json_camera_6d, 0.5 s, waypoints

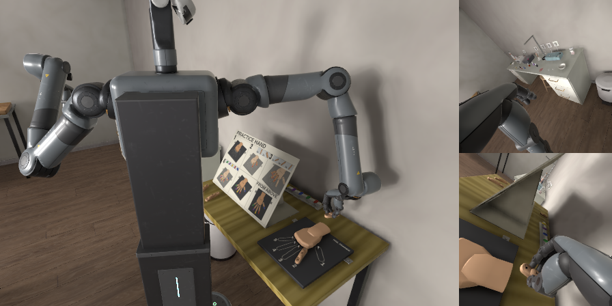R 411 241 1003, 0 91 41, -32 -39 87, 13, tips 16 31 123, 25 61 125, 6 61 124, -13 41 57. L -663 -178 1049, 0 91 41, 10 41 -91, 96, tips 17 13 122, 29 -106 123, 6 -107 125, -18 -107 121. Base. Camera 716, 0 -91 -42
{"right": {"position": [0.411, 0.241, 1.003], "rotation": [-0.949, 0.127, -0.288, -0.315, -0.388, 0.866], "gripper": 0.013, "thumb": [0.016, 0.031, 0.123], "index": [0.025, 0.061, 0.125], "middle": [0.006, 0.061, 0.124], "ring": [-0.013, 0.041, 0.057]}, "left": {"position": [-0.663, -0.178, 1.049], "rotation": [0.995, -0.039, 0.092, 0.100, 0.413, -0.905], "gripper": 0.096, "thumb": [0.017, 0.013, 0.122], "index": [0.029, -0.106, 0.123], "middle": [0.006, -0.107, 0.125], "ring": [-0.018, -0.107, 0.121]}, "base": [0.000, 0.000, 0.000]}

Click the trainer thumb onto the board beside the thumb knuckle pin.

{"right": {"position": [0.379, 0.254, 0.947], "rotation": [-0.769, 0.257, -0.585, -0.639, -0.321, 0.699], "gripper": 0.000, "thumb": [0.021, 0.062, 0.110], "index": [0.024, 0.044, 0.118], "middle": [0.006, 0.046, 0.117], "ring": [-0.013, 0.043, 0.056]}, "left": {"position": [-0.663, -0.178, 1.049], "rotation": [0.995, -0.039, 0.092, 0.100, 0.413, -0.905], "gripper": 0.096, "thumb": [0.017, 0.013, 0.122], "index": [0.029, -0.106, 0.123], "middle": [0.006, -0.107, 0.125], "ring": [-0.018, -0.107, 0.121]}, "base": [0.000, 0.000, 0.000]}
